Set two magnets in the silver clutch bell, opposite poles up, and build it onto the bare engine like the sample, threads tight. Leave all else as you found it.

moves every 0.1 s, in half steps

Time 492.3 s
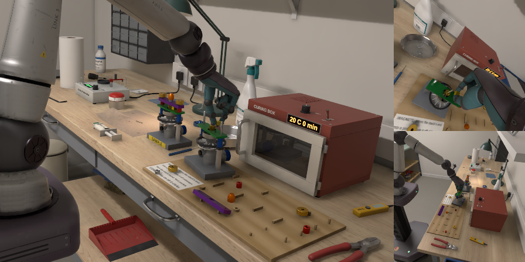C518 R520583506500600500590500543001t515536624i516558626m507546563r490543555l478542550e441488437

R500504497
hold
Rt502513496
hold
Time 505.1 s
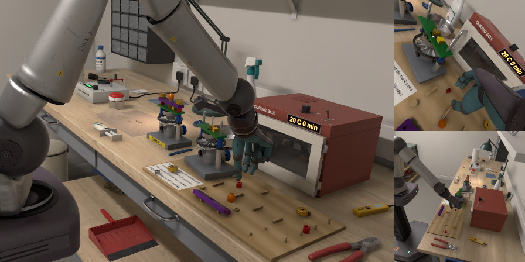C518 R537606481499600500555500584033t515524625i524571626m506572625r491540566l479539559e470495422

Rt500502499i500498499m500498499r500500499
Rt500499500i500498500m500498500r499500500
Rt500501500i500498500m500498500
Rt500506499i499495500m500495499r500501498l500500499
Rt500501500i500499500m500499500r500500499l500499500
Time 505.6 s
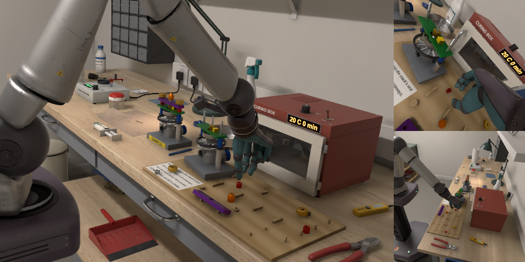C518 R537606481499600500555500584024t515527624i524566625m506566625r490540566l479539559e470495422

Rt500502500i500499500m500499500r500500501
R499500499t500499501m500500501l500500501
R496508507t500502500i500498500m500499500r500500501
R491520516t500501500i500501500
R489530520t499500500i500501500
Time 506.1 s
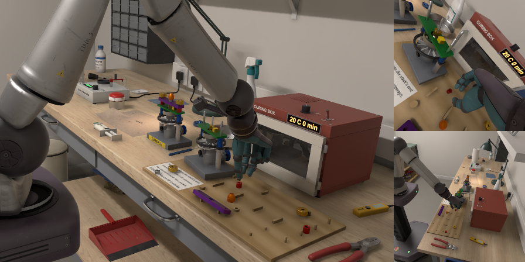C518 R536608482499600500555500584021t515529624i524565625m506566625r490540566l478539560e471495422

R488536519t500499500
R492536512
R495534506
R496526502
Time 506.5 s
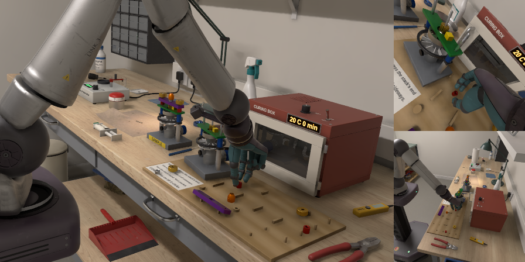C518 R535613485499600500555500584023t515528624i524566625m506565625r490540566l478539560e475498423

hold
hold
Rt500502500i500498500m500498500
Rt500505500i500495500m500495500
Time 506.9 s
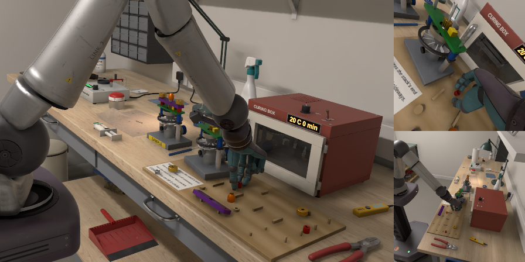C518 R535615485499600500555500584022t515528624i524565625m506565625r490540566l478539560e476498422

hold
Rt500504500i500495500m500495500
Rt500504500i500495500m500495500
Rt500504500i500495500m500495500
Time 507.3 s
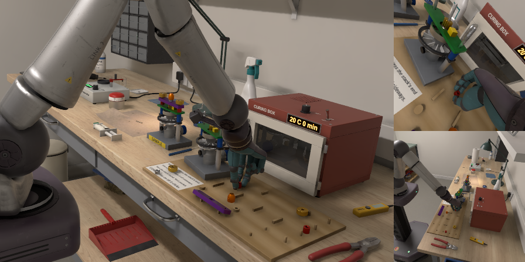C518 R535615485499600500555500584010t515534624i524559625m506559625r490540566l478539560e477499422

Rt500504500i500495500m500495500
Rt500499500i500494500m500500499
Rt500504499i499498499m500498499r500500499l500500499
Rt501510497i499498498m500497498r500500497l501500497
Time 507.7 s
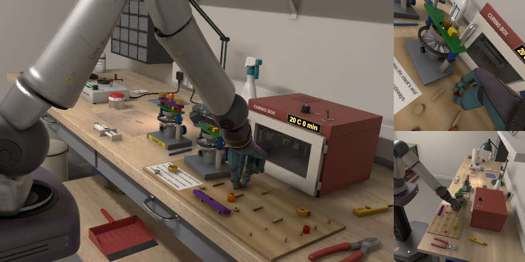C518 R535615485499600500555500584007t515534625i524555626m506557625r490540566l478539560e476498422

Rt501509497i499500498
R500486497t501506498i500498499m500498499r500500497l501501497
R500470497i499497499m500497499r500500497
R499442499t500505499r500500497l500500498
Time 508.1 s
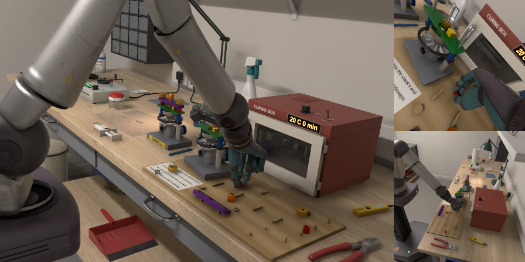C518 R535614485499600500555500584006t516536624i524557625m506557625r490540562l479540556e475498423

R497418500r500501497l500500498
R500384500
R500356500t500506498l500501498
R493338507r500501498
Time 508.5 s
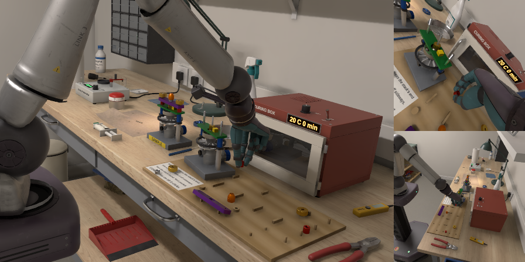C518 R535601485500600500555500584006t516536624i523557625m507557625r490541559l479540554e464492424

R482334519500498500500
R462366552500494500500t500506498r500501499
R438410593500488500500l500501499
R419452624500484500500t500507498i499496499m499496498r500501499
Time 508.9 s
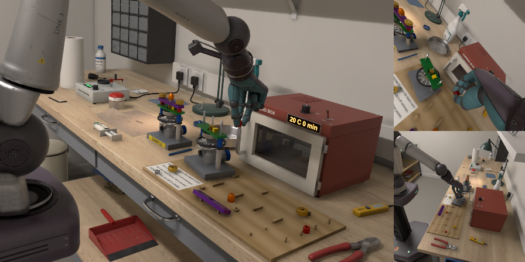C518 R532577490500600501553500585006t515536624i523557625m507557625r490542558l478541553e451487424

R408474639500482500500
R412484632500484500500
R423490614500486500500r499501499l500500499
R442500585500490500500
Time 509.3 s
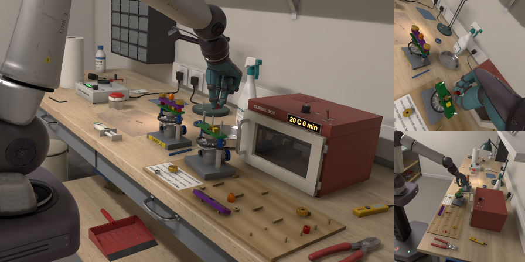C518 R517573513500600500545500589005t515536624i523556625m506556625r490543557l478542552e449488429

R461508556
R477510530
R488506513503498500500
R494502503
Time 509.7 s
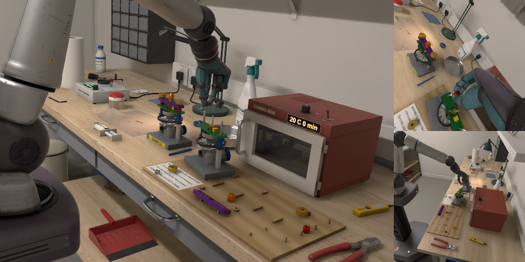C518 R512574521500600500542500591005t515536624i523556625m506556625r489543556l478542551e450488432

hold
hold
R500498497500500500500
hold
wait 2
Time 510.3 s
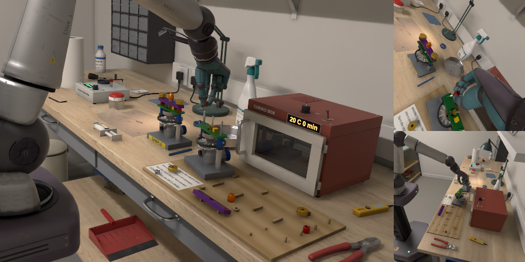C518 R512574521500600500542500591005t515536624i523556625m506556625r489543556l478542551e450488432

R499510499501500499500
R497518497503500497500
R497518497
hold
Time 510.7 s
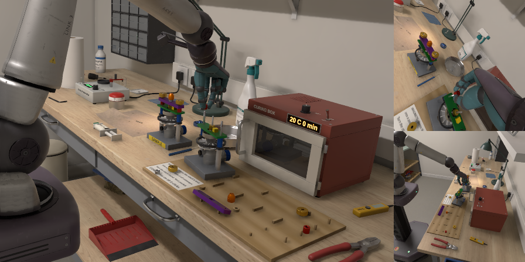C518 R512576521501600501542498591005t515536624i523556625m506556625r489543556l478542551e450489433

hold
hold
hold
R500504497
R500508497
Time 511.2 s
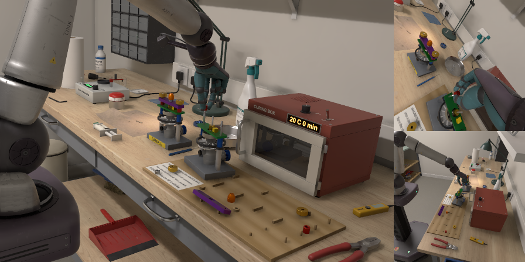C518 R512577521501600501542498591005t515536624i523556625m506556625r489543556l478542551e450489433

R500510497t499507498
R500510497
hold
hold
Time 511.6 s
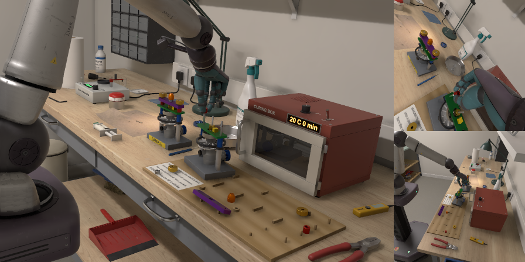C518 R512579521501600501542498591005t514536624i523556625m506556625r489543556l478542551e451489433

hold
hold
R500510497
R500522497
R500534497
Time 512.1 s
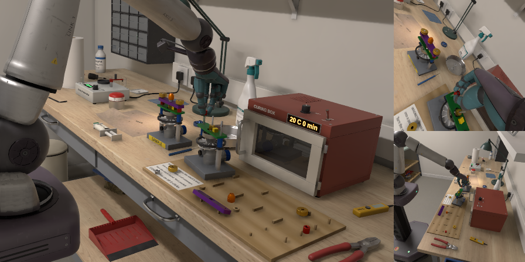C518 R512581521501600501542498591005t514536624i523556625m506556625r489543556l478542551e452489433

R500538497
R498534496
R498524496t500506498i500497499m500498499
Rt500502500i500499500m500499500
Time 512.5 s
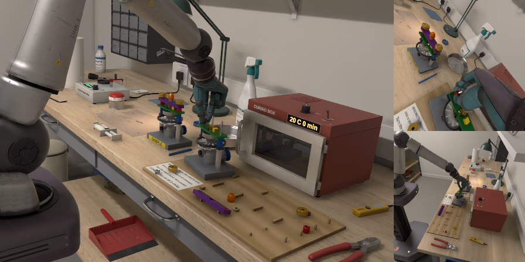C518 R512586521501600501542498591005t514536624i524556625m506557625r489543556l478542551e454490435

R500506497t500499500i500501500m500501500
Rt500497500i499503500m500503500
Rt500495500i500505500m500505500
Rt500493500i500509500m500508500r500498503l501498502
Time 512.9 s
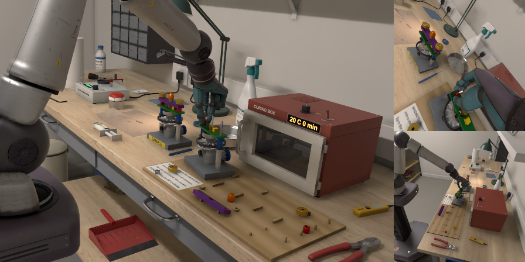C518 R512587521501600501542498591014t514532624i523560626m506561625r490543556l478542551e454490435

Rt501495500i500506500m500506500r500499503l501497503
Rt501498500r500498506l500500504
R499494499i500501500r500499504l500500503
R499478499m501500500r500500502
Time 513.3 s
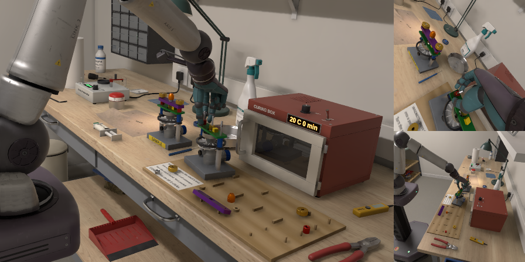C518 R512586521501600501542498591022t515528624i523565625m506566625r490541562l478540556e454490435

R501456496r500500502l500500502
R512432478501498499500l501500502
R527416454500494500500r500500502
R551430416500486500500r500500502l501500502e489488456
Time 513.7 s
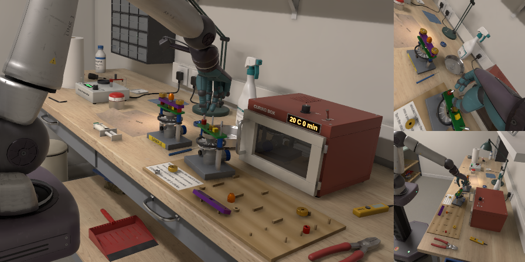C518 R514576518501600501540498591022t515528624i523566626m507566625r490541564l479540558e451489431

R573452385499478501500
R588476363499474501500
R596488354500472500500r500499501l500499501
R597494350500472500500
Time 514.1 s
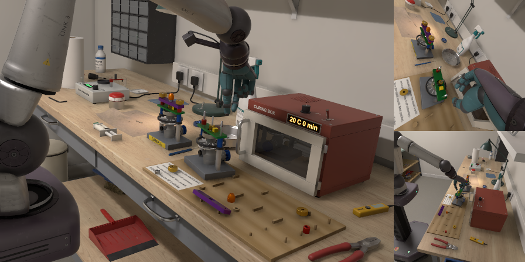C518 R526572500501600501530499596022t515528624i523566626m507566625r490541566l479539559e454488425

R597498347500472500500
R597498347500472500500
R597498347500472500500
R597498347499472501500
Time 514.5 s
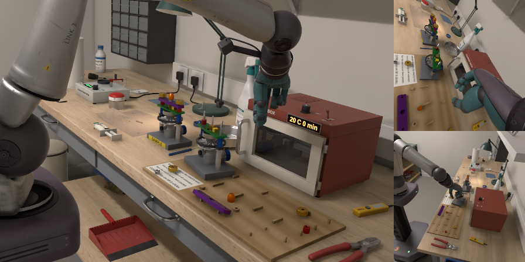C518 R544572473501600501513499599022t515528624i523566626m507566625r490540566l478539560e463491419

R597500347499472501500
R597500347499472501500
R596506348500472500500
R588530360500474500500
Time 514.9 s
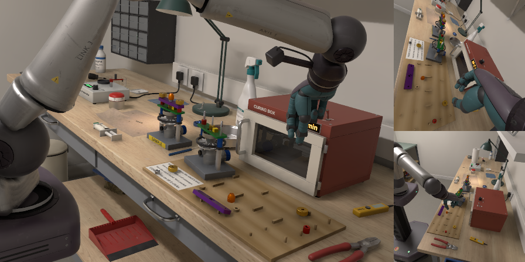C518 R560572449500600501497499600022t515528624i523566626m507566625r490540566l478539560e477499412

R577562377499478501500
R552602412499484501500
R531630447
R512640476
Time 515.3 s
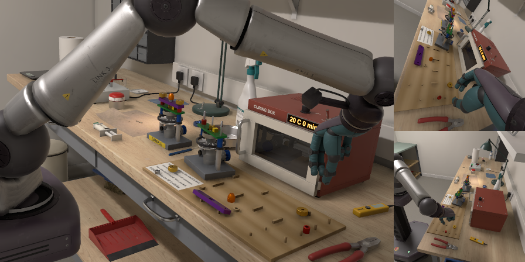C518 R569588436499600501488499599022t515528624i523566625m507566625r490540566l478539560e491510406

R504632490
R499604499
R497574500
R497542500
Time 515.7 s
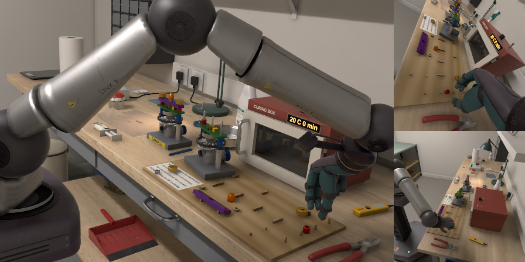C518 R569605435499600500488500599022t515528624i523566625m507566625r490540566l478539560e496516405

hold
hold
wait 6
R496498502
hold
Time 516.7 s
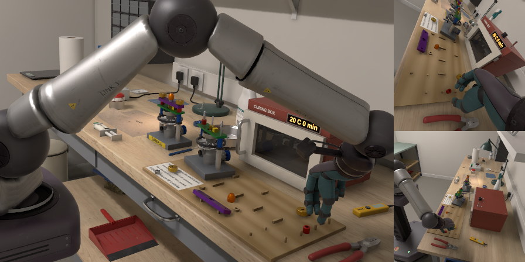C518 R569607435499600500488500599022t515528624i523566625m507566625r490540566l478539560e497517404

R497498503
Re499498510
hold
hold
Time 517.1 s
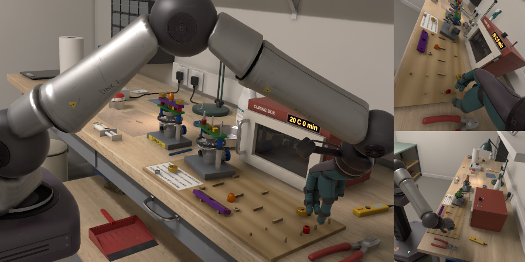C518 R569606435499600500488500599022t515528624i523566625m507566625r490540566l478539560e497517405

hold
R487510502
R480524506
R476534508
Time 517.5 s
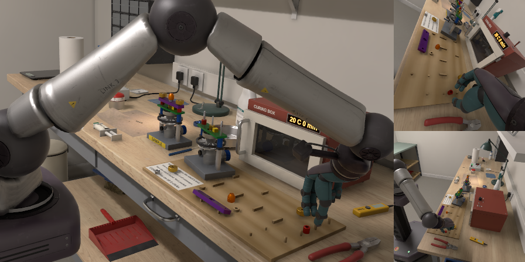C518 R568608436499600500488500599022t515528624i523566625m507566625r490540566l478539560e497517406

R479538508
R485536505
R493530502
R494520500
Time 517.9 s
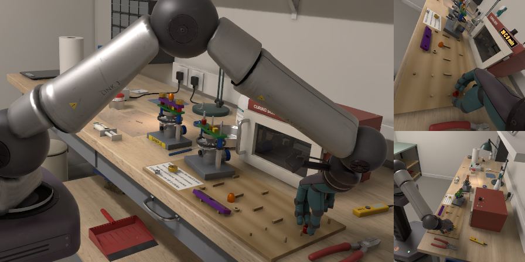C518 R565614437499600500488500599022t515528624i523566625m507566625r490540566l478539560e497517405

R497510500
hold
Rt500505500i500495500m500495500
hold
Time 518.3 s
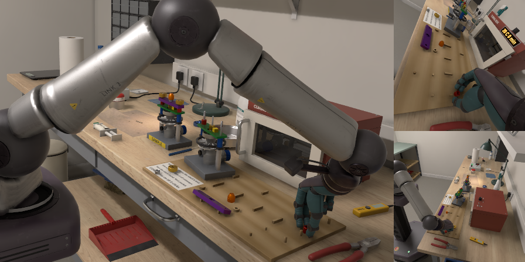C518 R565615437499600500488500599017t515531624i523563626m507563625r490540566l478539560e498518405

Rt500505500i500494500m500495500
Rt500504500i500494500m500495500
Rt500504500i500494500m500495500
Rt500504500i500494500m500495500
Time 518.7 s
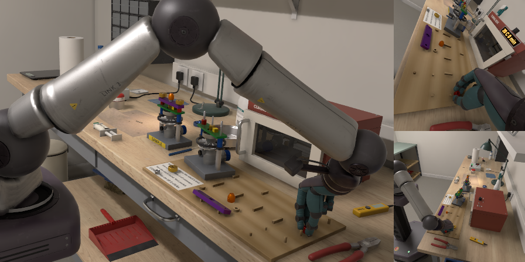C518 R565615437499600500488500599008t515534625i524557626m507558626r490540566l478539560e498518405

Rt500502499i500498499m500499499
Rt500507497i499497498m499497498r500500498l501501498
R499496499t501510497i499497498m499496498r500500497
R499482499r500500497l501501497
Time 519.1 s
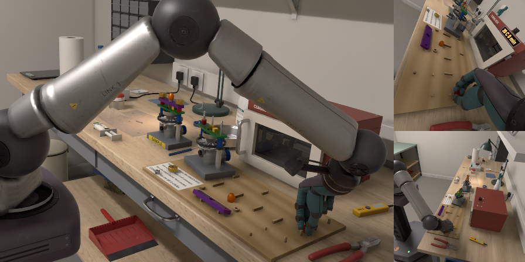C518 R565615437499600500488500599006t516536624i523556625m506557625r490540564l479540558e498518405

R494466503499502499500t500508498m500496498r500500497
R484450520499510499500r500500497l501500498
R467440543500522500500r500500497l500500498
R447430577500544500500r500500497l500500498
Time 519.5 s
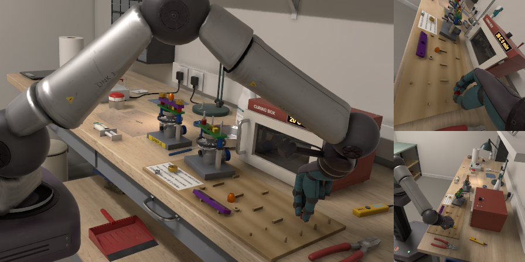C518 R563608441500600500495500600005t516536624i524556625m506557625r490540561l479540555e494513407

R428426603500564500500
R413422622500576500500r500501497l500501498
R408422627500580500500
R406422626501580499500
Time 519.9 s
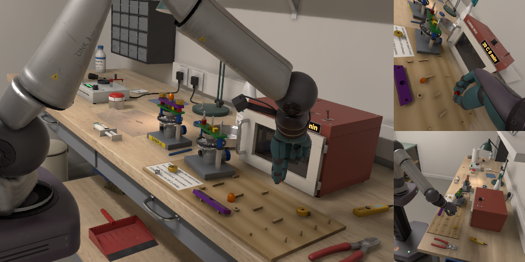C518 R550596459499600499535501594005t516536624i524556625m506557625r490541558l478541553e475497415

R410426622501576499500r500501498l500501498
R417430614501572499500
R423434606501566499500
R430440598501562499500r500502499
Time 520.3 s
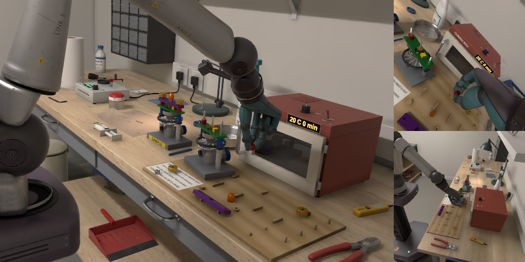C518 R538586476500600499565501576005t516536624i524556625m506557625r490541556l478542551e454488423

R435442593503558500500
R440446587503556500500
R443450581503554500500
R450456571501550499500
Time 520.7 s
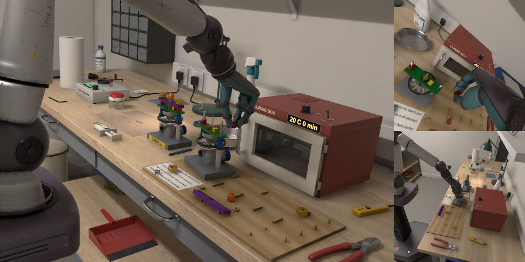C518 R527577491499600500587501550005t516536624i524556625m506557625r490543555l478542551e441486429

R457464561501544499500
R468476546501530499500
R477490533501518499500
R485498519
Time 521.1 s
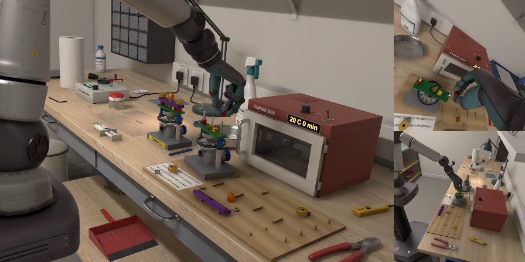C518 R522574499500600500594500535005t516536624i524556625m506557625r490543555l478542551e436486433

R492500509
Rt499507498
hold
hold
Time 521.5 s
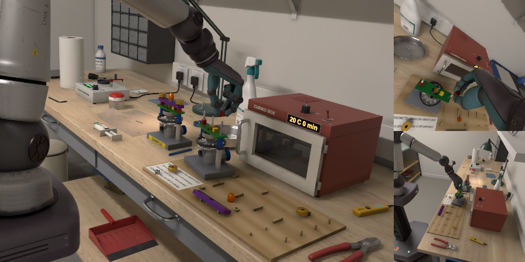C518 R522574500500600500594500535005t515536624i524556625m506557625r490543555l478542551e436486434

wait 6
R500498494
hold
hold
hold
hold
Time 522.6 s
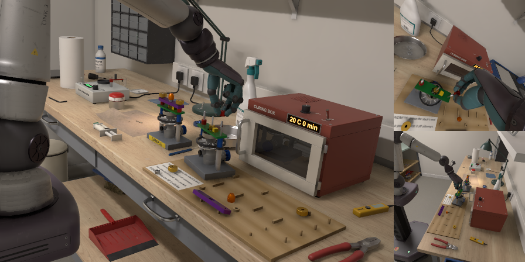C518 R522574500500600501594500535005t515536624i524556625m506557625r490543555l478542551e436486433

R500508497
R497514497504500498500
R497514497
hold
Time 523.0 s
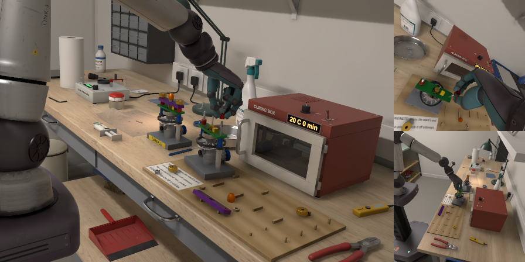C518 R522576500501600502594499535005t515536624i524556625m506557625r490543555l478542551e436486434

hold
hold
hold
R500502497
R500506497
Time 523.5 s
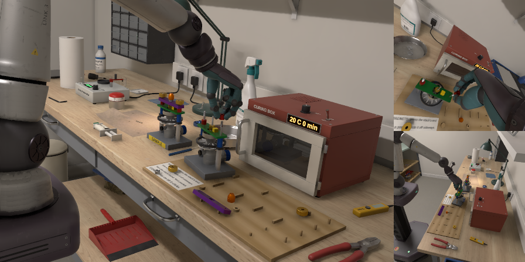C518 R522576500501600502594499535005t515536624i524556625m506557625r490543555l478542551e436486434

R500510497
R500510497
hold
hold
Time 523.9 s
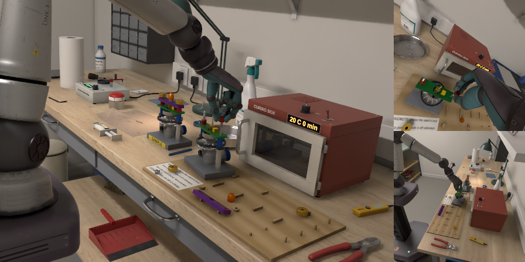C518 R522578500501600502594499535005t515536624i524556625m506557625r490543555l478542551e436487435

hold
hold
R497512497
R497524497
R500536497
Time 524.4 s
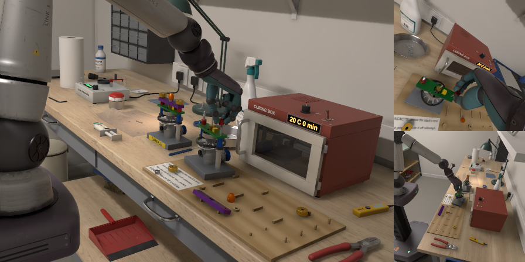C518 R522580500501600502594499535005t515536624i524556625m506558625r490543555l478542551e437487435

R500538497
R500534497
R500524497t499505498m500497499
R498514496t500502500i500499500m500499500
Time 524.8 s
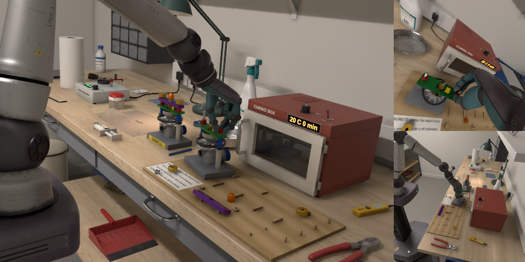C518 R522586500501600502594499535006t514536624i524556625m506557625r490543555l478542551e438488438

Rt500499500i500501500m500501500
Rt500497500i500503500m500503500
Rt500495500i500505500m500505500
Rt500493500i500509500m500508500r500498504l501498504
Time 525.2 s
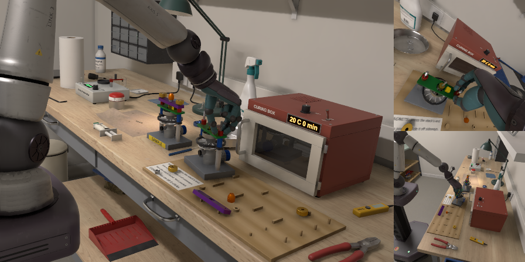C518 R522586500501600502594499535014t514532624i524560625m506562625r490543556l478542551e438488439

Rt501495500i500507500m500505500r500499503l500499503
Ri500504500r500498506l500498506
R500496497l500499503
R500480497l500500503
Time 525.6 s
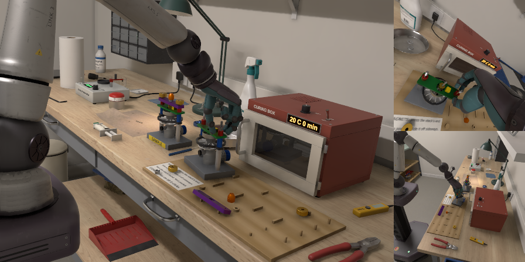C518 R522586500501600502594499535023t515528624i524566625m506566625r490540562l478539557e438488439

R500460494t500494500i500505500m500505500r500500502l501500502
R497434480500498500500i500506500m500506500r500500502
R493420455500496500500r500500502l501500502
R487430414500486500500r500500502
